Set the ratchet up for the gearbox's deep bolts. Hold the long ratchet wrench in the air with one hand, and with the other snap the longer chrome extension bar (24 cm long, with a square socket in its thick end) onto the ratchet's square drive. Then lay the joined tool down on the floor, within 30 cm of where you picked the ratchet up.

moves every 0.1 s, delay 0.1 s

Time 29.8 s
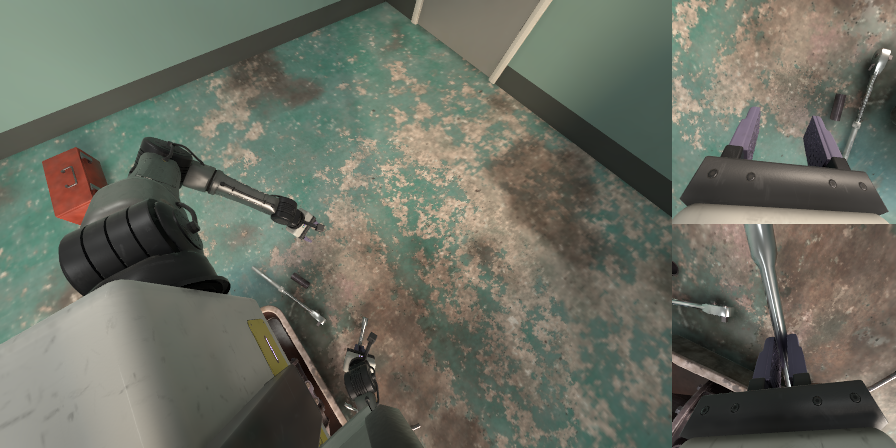C568 R519732217508595530597500474012e536647136 L476706321543590491446518418055e393612334

L490503480499500501500
L485509468498500502500
L481515461498501503500
L479522456498501503500
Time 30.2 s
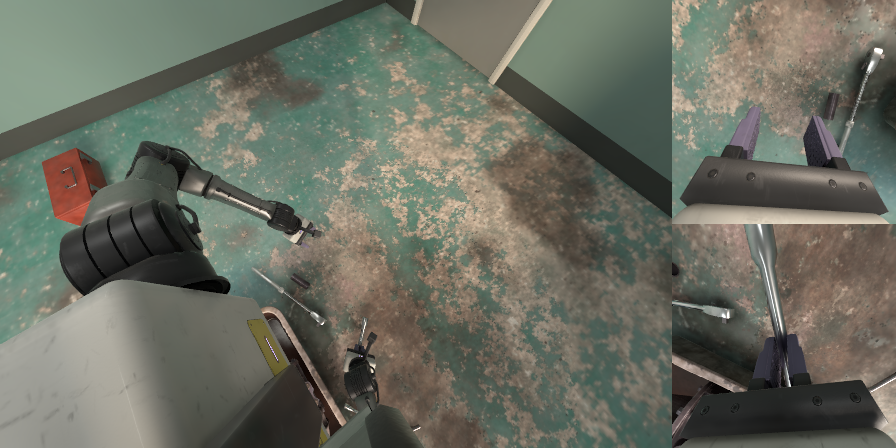C568 R519732217508595530597500474012e536647135 L472707314542590490446516418055e391614330

L479527454498500502500
L478532455498500503500
L478535457
L480538459498500502500
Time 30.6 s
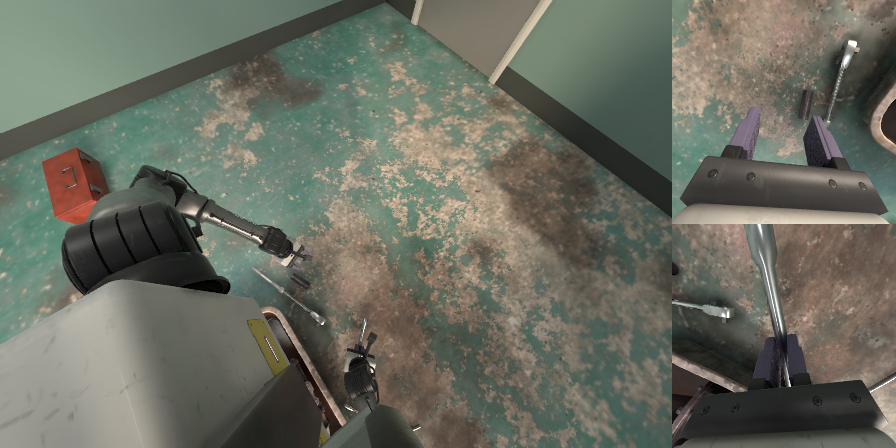C568 R519732217508595530597500474012e536647135 L463719295538592487445511418055e386623318

L481540460498500503500
L482543463498501503500
L483545466498501503500
L485547470498500503500
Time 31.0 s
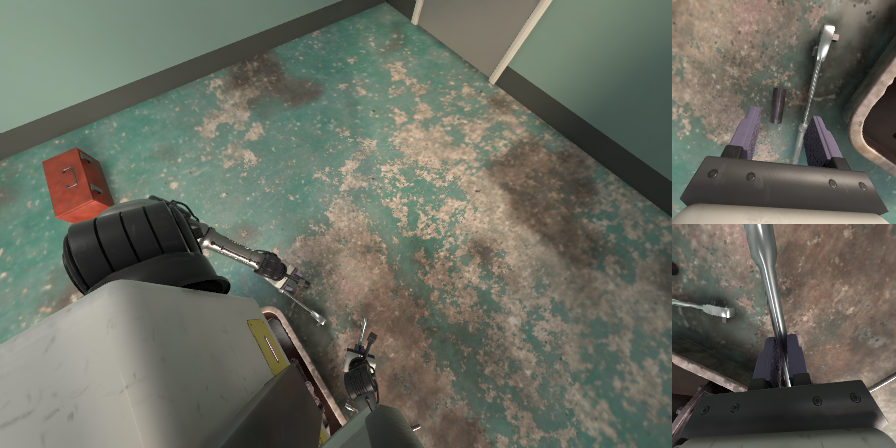C568 R519732217508595530597500474012e536647136 L454736278534593484444507418055e387633303

L487548473498500503500
L490544480
L494537488499501502500
L497527494
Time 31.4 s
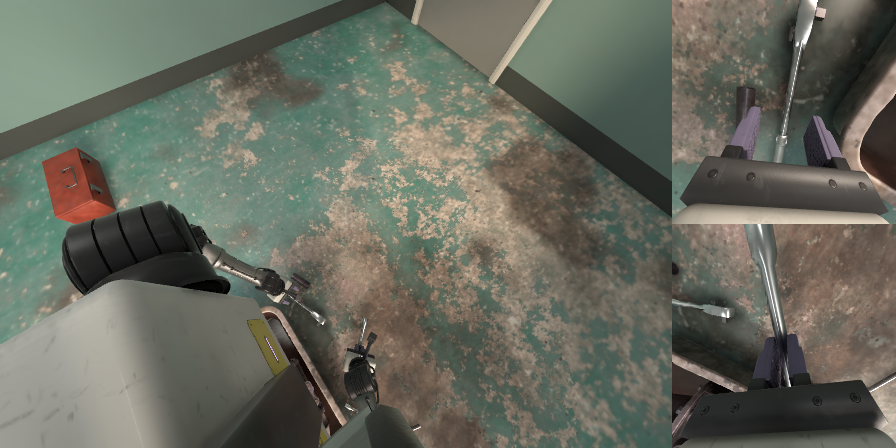C568 R519732217508595530597500474012e536647136 L449757266531593482443503418055e395644291

L499517499500500502500
L499508500
L499503500
hold
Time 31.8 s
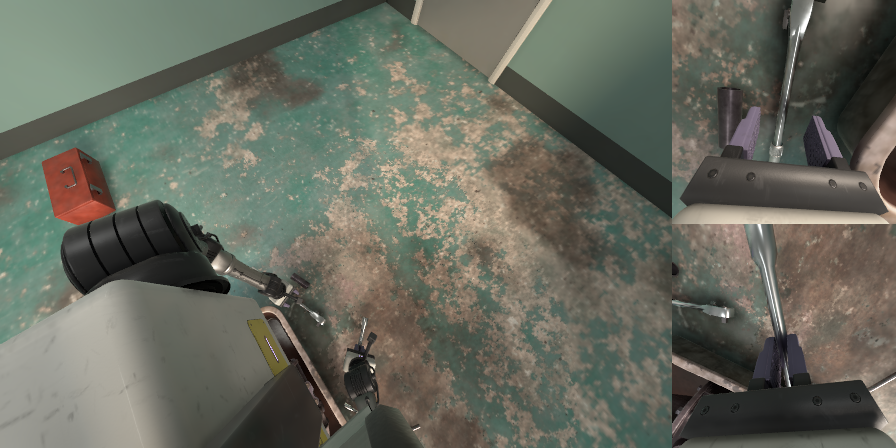C568 R519732217508595530597500474012e536647135 L448765264529594481443501418055e402648289

hold
hold
hold
L502510499499500500483
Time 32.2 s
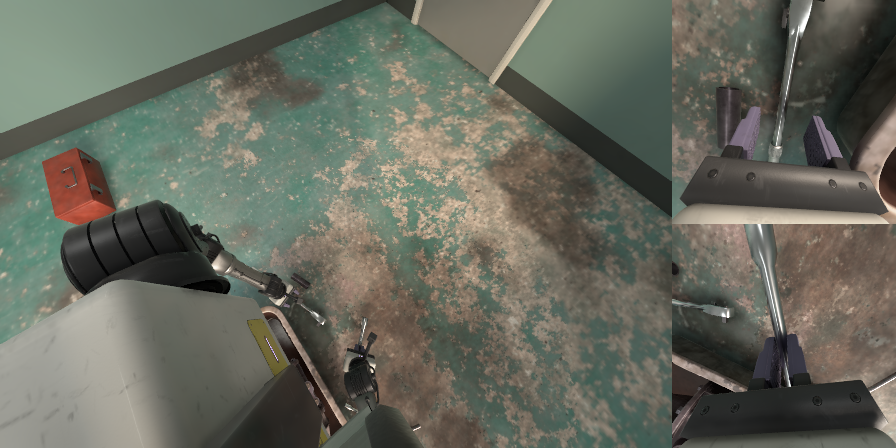C568 R519732217508595530597500474012e536647136 L448766264529594481443501418055e403648289

L503520497
L506525495
L507526493
L507524494
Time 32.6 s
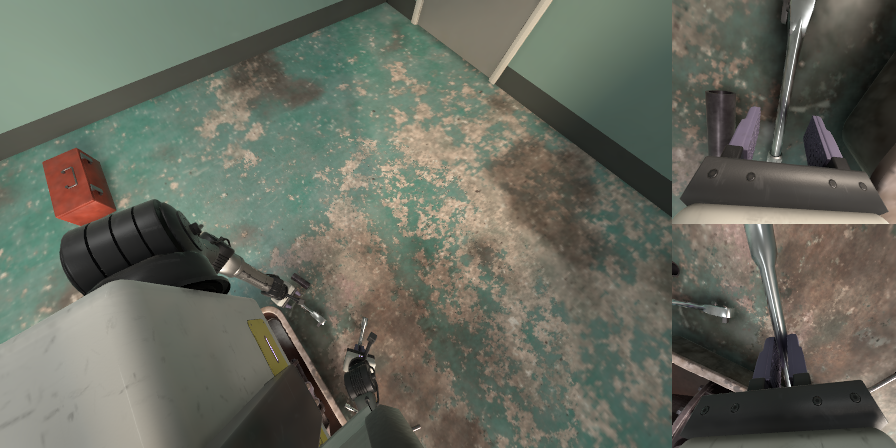C568 R519732217508595530597500474012e536647135 L449773263529594480443500418055e412652286

L506519496
L503513499
L502508500
L500504501
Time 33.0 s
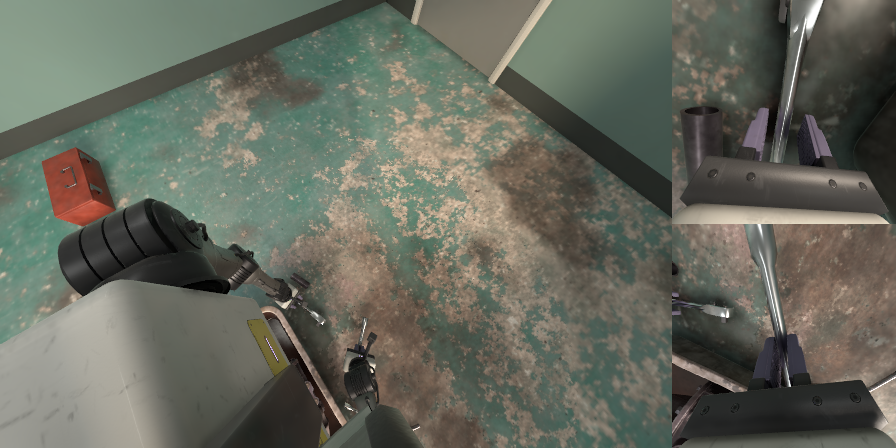C568 R519732217508595530597500474012e536647136 L451781261529593480443500418038e428657279

hold
hold
L500500499500500500462
hold
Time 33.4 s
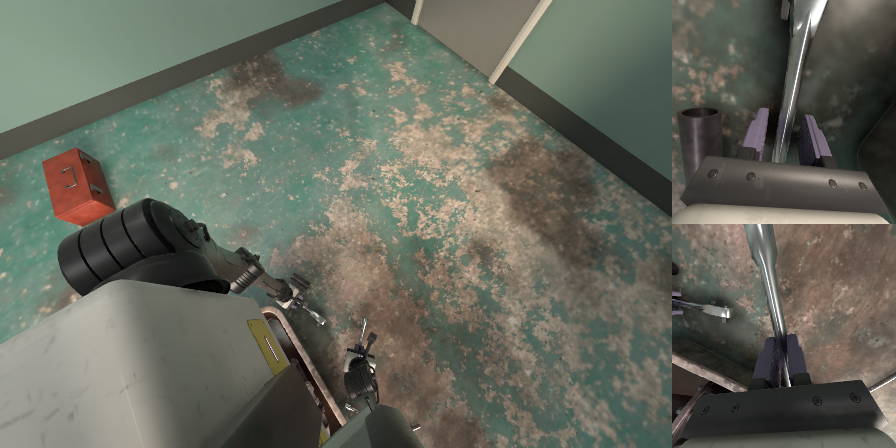C568 R519732217508595530597500474012e536647136 L451782261529594480443500418038e431658277

hold
hold
hold
hold
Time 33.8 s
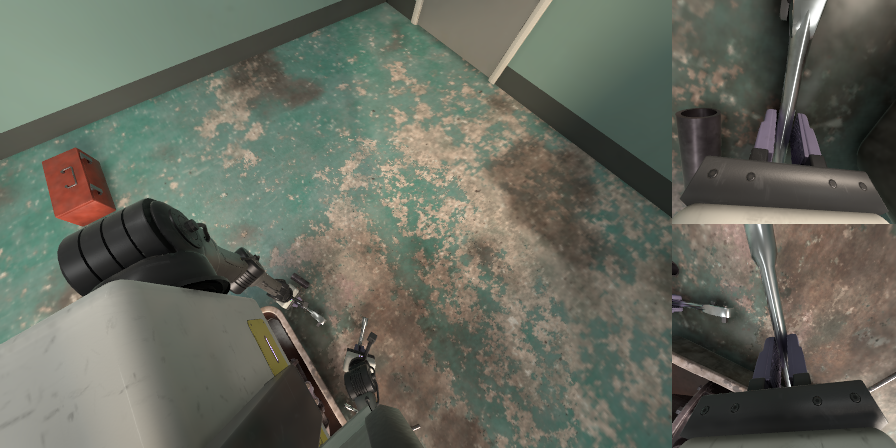C568 R519732217508595530597500474012e536647136 L451782261529594480443500418017e431658277

hold
hold
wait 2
L500494499
L500487499
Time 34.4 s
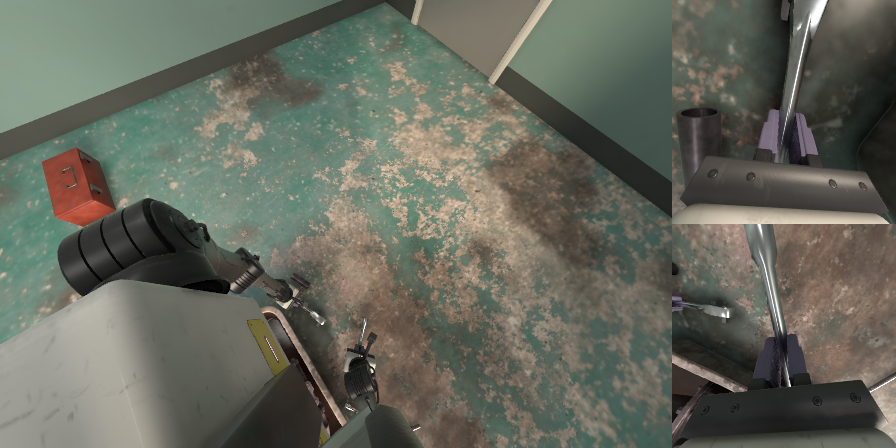C568 R519732217508595530597500474012e536647136 L451782261529594480443500418016e431658277

L501476501500499500500
L503465502
L508457503500496499500
L514454502499494498500
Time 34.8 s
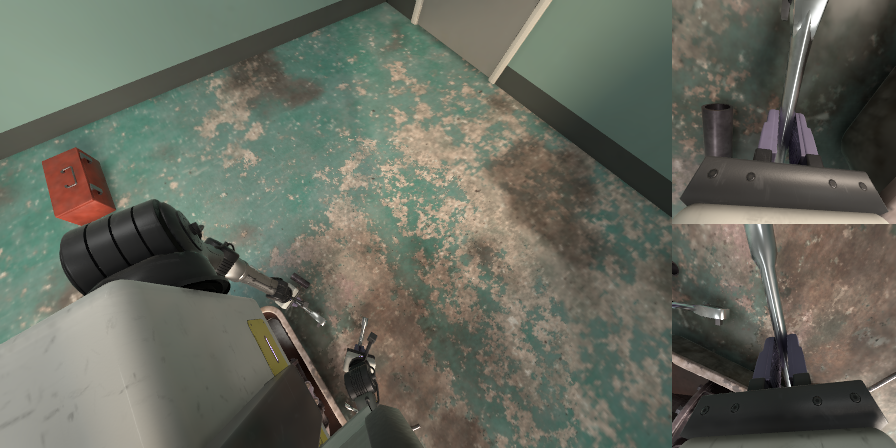C568 R519732217508595530597500474012e536647136 L452771261527595481444500417016e413653283

L522455501499491498500
L527456501499490498500
L530459501500489499500
L532461501500489499500
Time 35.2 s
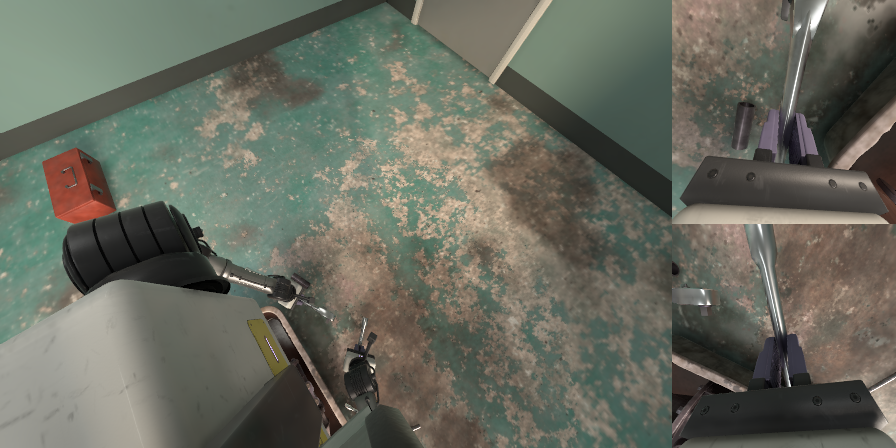C568 R519732217508595530597500474012e536647136 L461752262529595485456500410016e397647283

L535464501500488499500
L536467502499488499500
L539470503499489499500
L541473503500491499500
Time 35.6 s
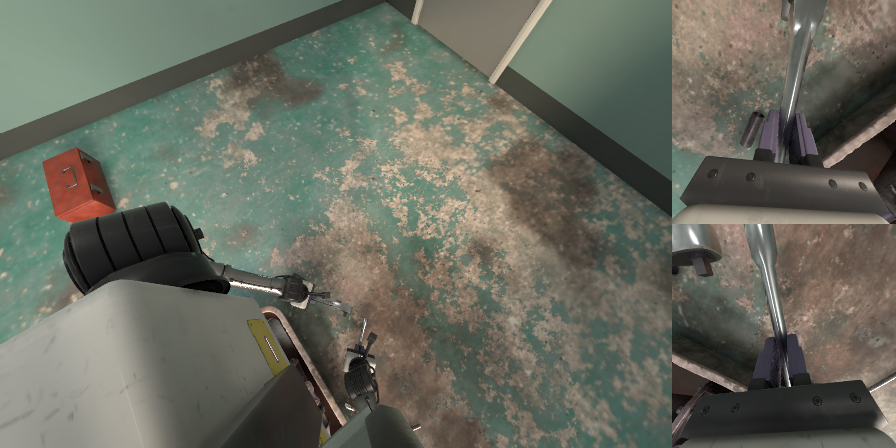C568 R519732217508595530597500474012e536647136 L474739263530595491471500404016e395647277

L538478502500493499500
L531483502500496499500
L521489502
L513493501500499499500
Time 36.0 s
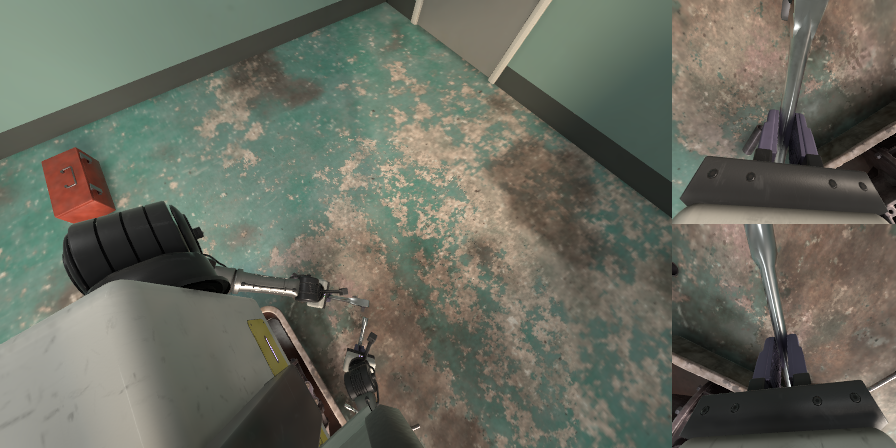C568 R519732217508595530597500474012e536647136 L491730264531595494482500402016e401650273

L506496501
hold
hold
hold
hold
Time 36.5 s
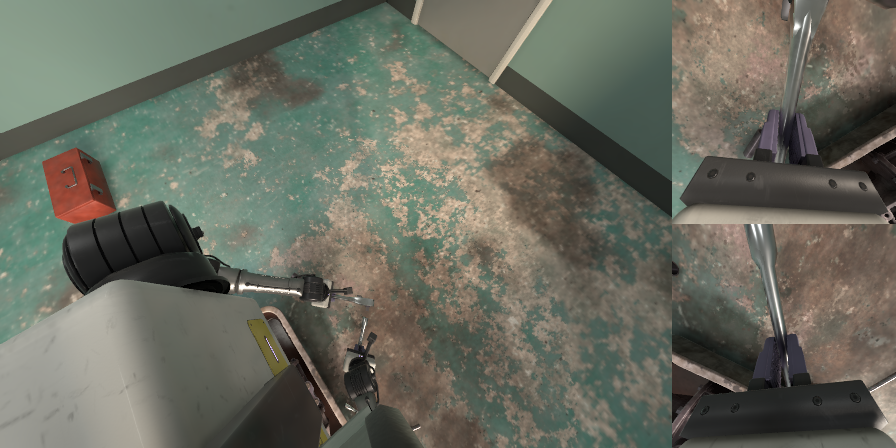C568 R519732217508595530597500474012e536647136 L493729264532595495483500401016e404652272

hold
R500498507501501500500
R501497513502501500500
R501497514
R501498510501501499500
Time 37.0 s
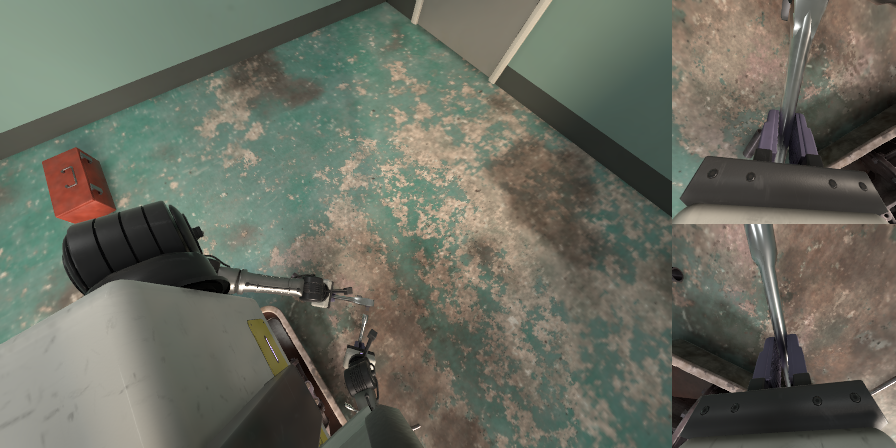C568 R519731220508595532596501473012e536648137 L493729264532595495483500401016e404651272

R501498507
R501499504
hold
R501499501
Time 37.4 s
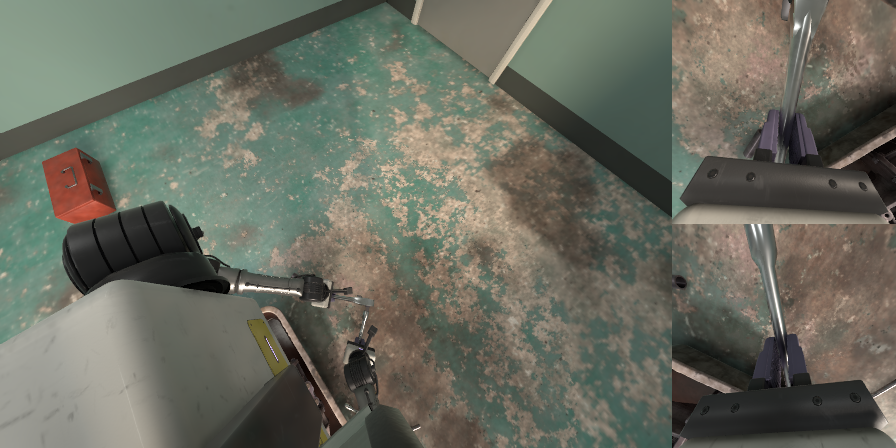C568 R519731223509594532596500472012e535649139 L493729264532595495483500401016e404652272

R501497501
R501495501
R502495501 L500497500500501500500
R503496500
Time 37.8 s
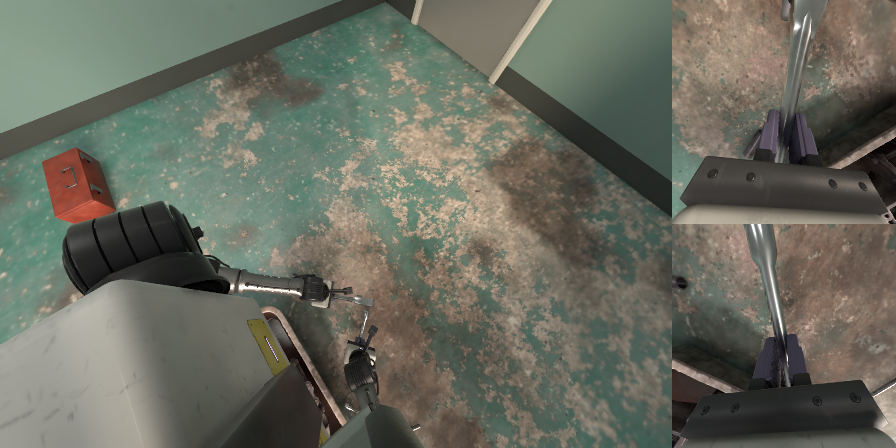C568 R519730223509594532596500472012e535648139 L493729264532595495483500401016e404652272

R504497500
R504498501
R505497501499498500500
R506495501496497501500
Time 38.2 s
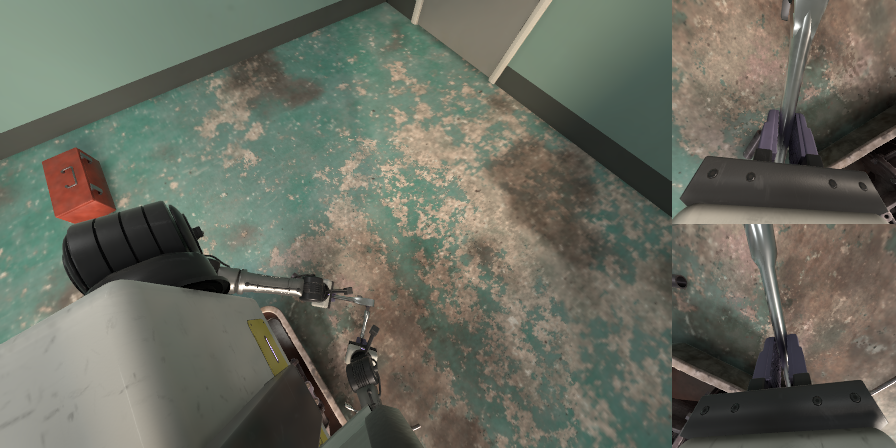C568 R520729223508595531597500474012e537648139 L494729264533594494483500401016e404651272

R507495502495496501500
R506495502495496501500
R505496503496497500500
R502497503497498500500
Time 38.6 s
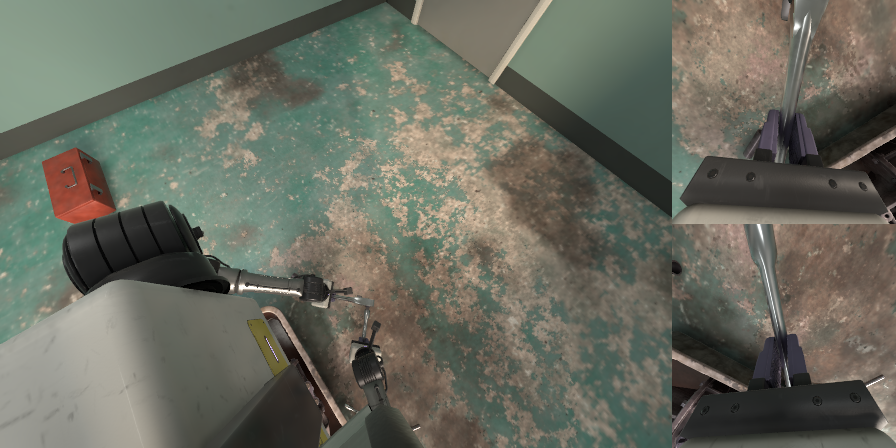C568 R523728223504597525598500481012e541647141 L493729264532595495483500402016e404652272

R501499502
hold
hold
hold
R501499500
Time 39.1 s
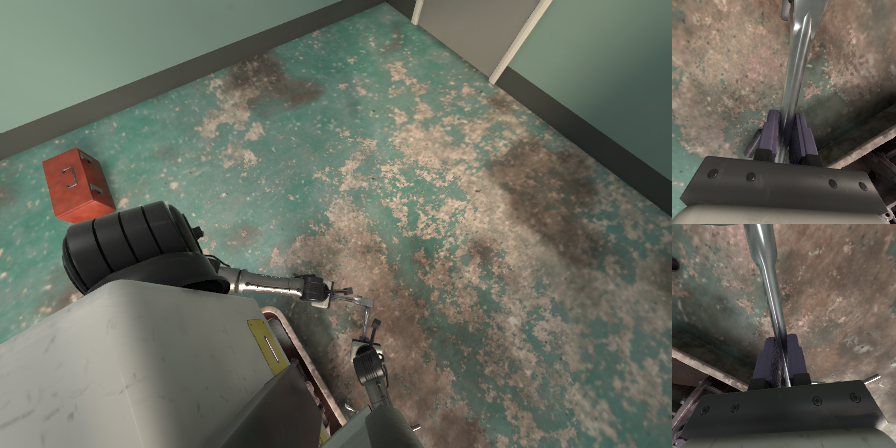C568 R523727224504597523599500483012e542647143 L493729264532595494482500402016e404652272

hold
hold
R501499501
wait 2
R501499503
R502499506
R502499507
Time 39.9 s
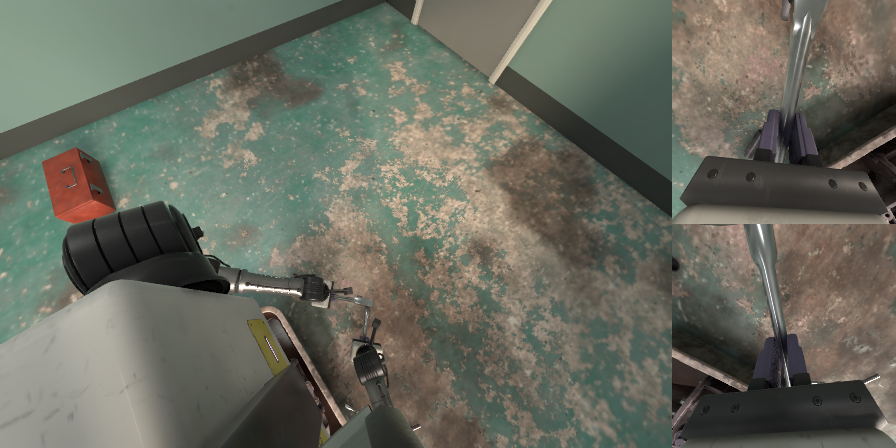C568 R523727224504597523599500483012e542647143 L493729264532595495482500402016e404652272

R502499505
R501499503
R501500502
R501500499
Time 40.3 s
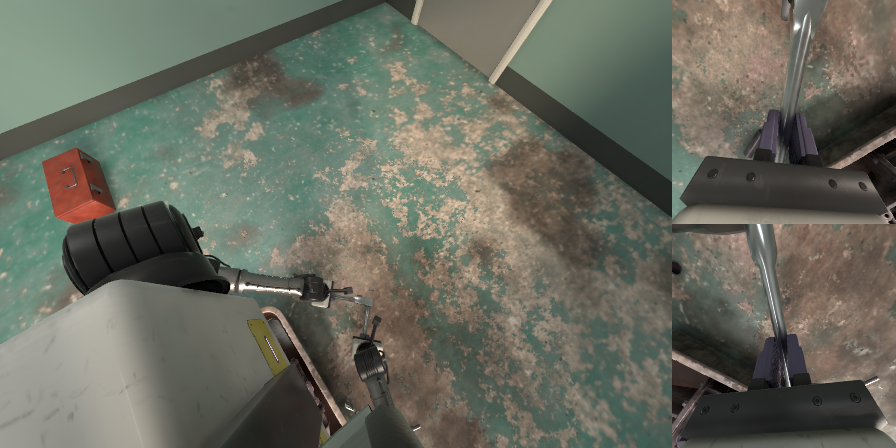C568 R523727226504597523599500483012e543648144 L493729265532595495483500401016e404652272

R500499497
R500499496
R500499496
hold
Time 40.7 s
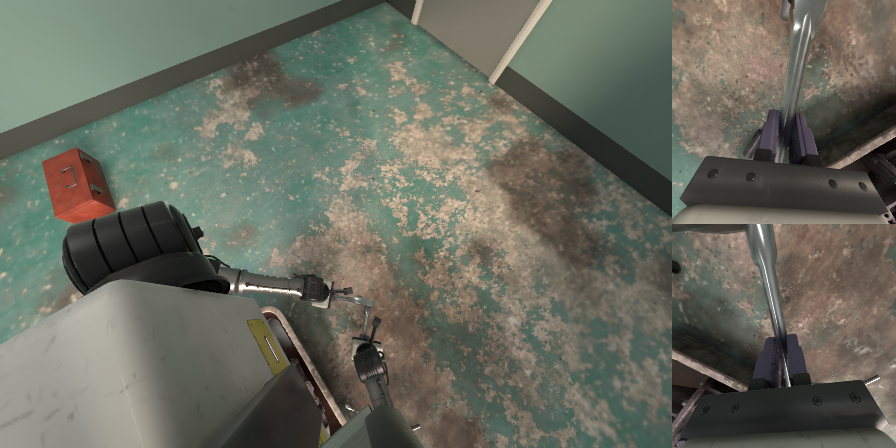C568 R523727225504597523598500483012e542647144 L493729264532595495483500402016e404652272

R501500498
R501500498
hold
R500500498 L499499502
R497505498 L495503500
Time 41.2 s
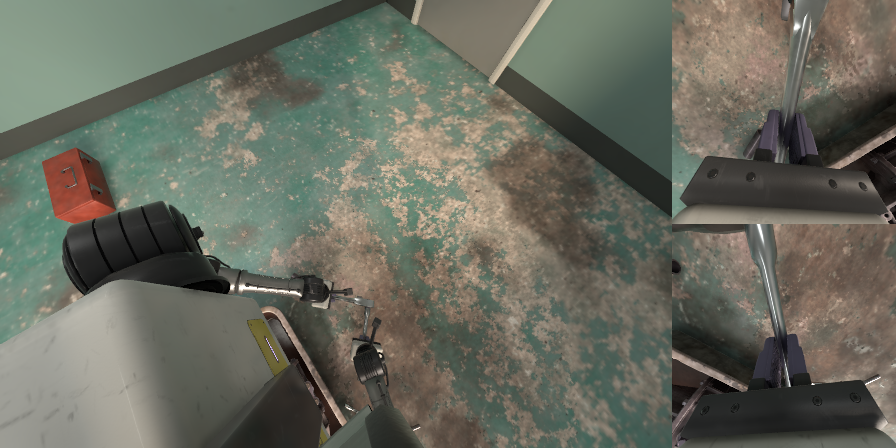C568 R523727225504597523598500482012e542647143 L493729264532595494482500402016e404652272

R493512498 L490509498
R487520495 L485517495
R483526492500501499500e486507504 L482523492501501500500
R481532490501501499500 L480529490501501499500
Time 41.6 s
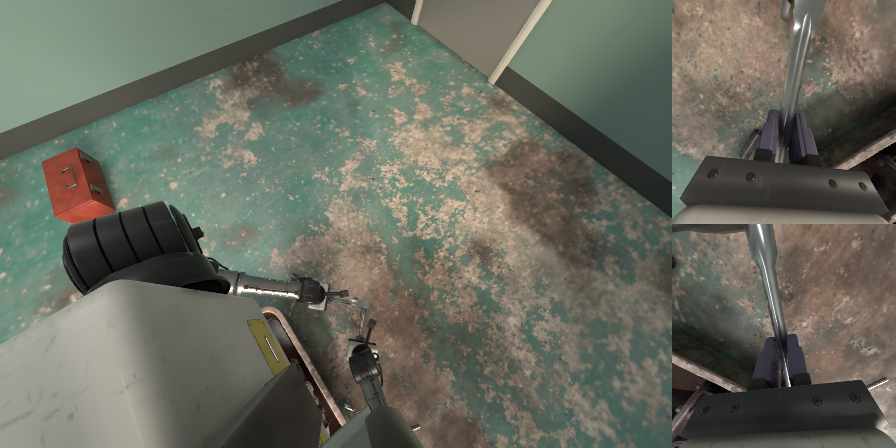C568 R519734223504597523598500483012e539649144 L489735262532594495483500402016e403651271

R481536489501501499500 L480533490502501499500
R483538491501501499500 L483535491502501499500
R486539492501501498500 L485535493502501499500
R489540494501501498500 L488537495502501499500
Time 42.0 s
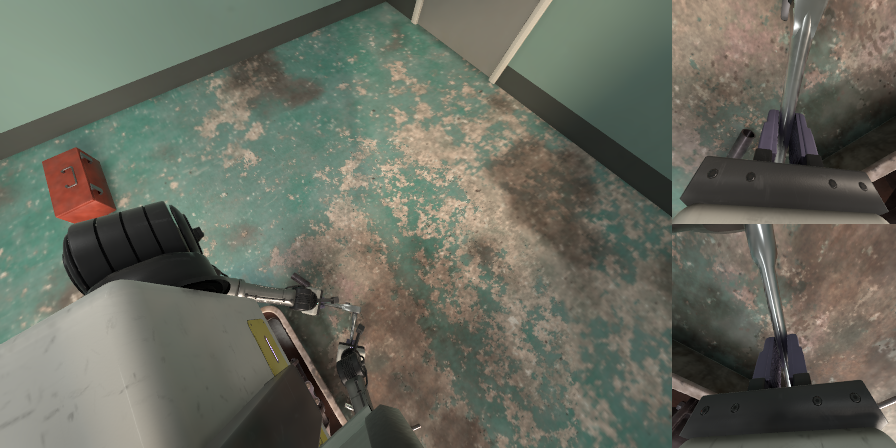C568 R511750219506596526598499482012e530653147 L482751258534594497482503402016e405652267

R490540495501501499500 L490538496502501500500
R493541497 L492539497
R495541498500501499500 L493539498
R498534499 L496533500501500501500
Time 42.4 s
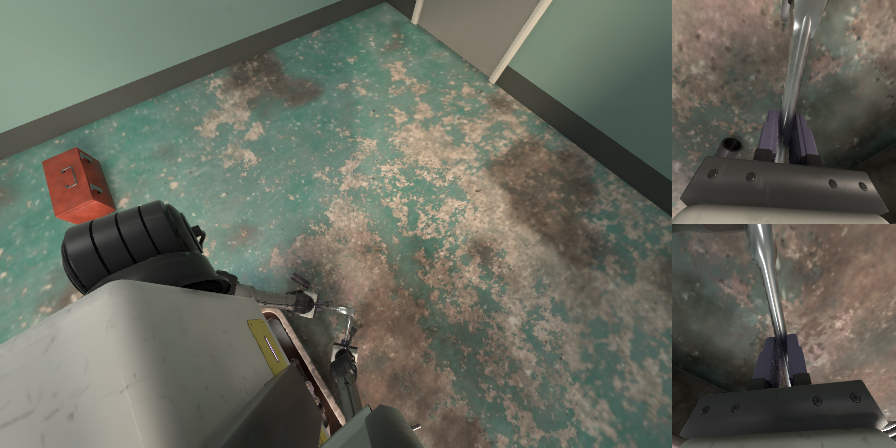C568 R507769217507596528598498481012e518657157 L478769256536593498481505402016e417656262

R500526500 L497525501
R504519501500501499500 L498518502
R502513499 L499511500
R501507498499501500500e491497530 L498507499
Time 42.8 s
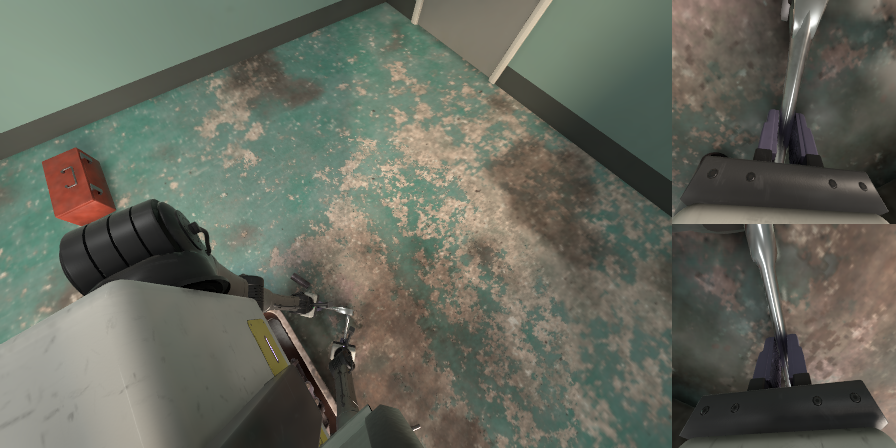C568 R507780217508595529598497482012e508659175 L477780256537593499482506402016e436658260

R498504497e495497524 L497504498e531499502
Re497498513 Le519499501
Le505501499
L499499500e499501499
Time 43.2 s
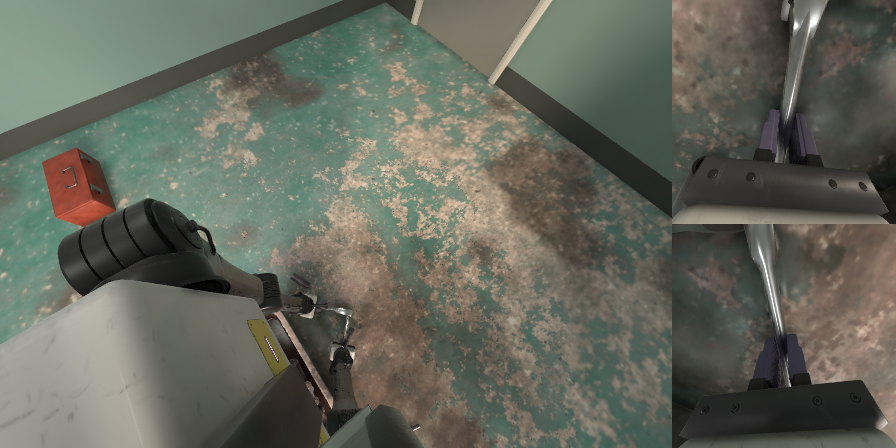C568 R506781216508596528598497481012e505658184 L477782256536593498481505402016e447658260

R500500500500500500500 Le499501499
Re500501500 Le499501499
Re500502498 Le498502499
R501501501e499502498 L500499501501501501500e498502499
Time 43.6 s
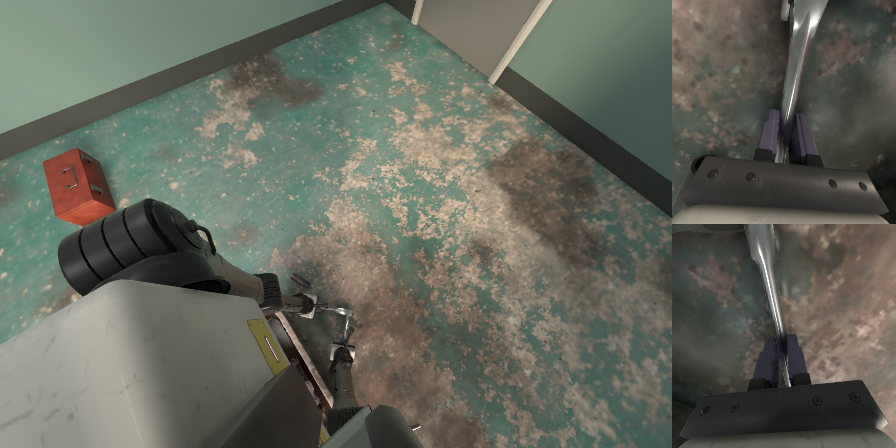C568 R506782216507596528598498481012e505658185 L477782255536593498482505402016e448658260

Re499502498 L500499501e498502499
R500502500500500500527e500502498 L500502500501501501523e498502499
Le498502499
hold
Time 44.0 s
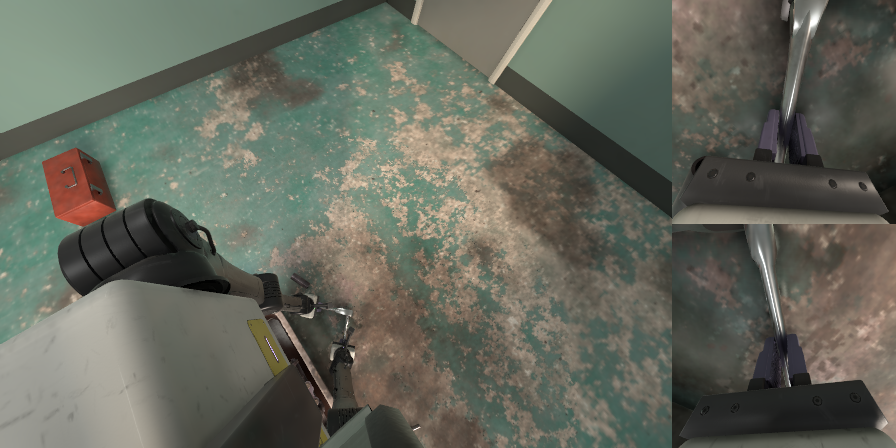C568 R506781216508596528598498481012e505657185 L477782256536593499481506402016e448658260

hold
hold
L500500501500500500500
hold
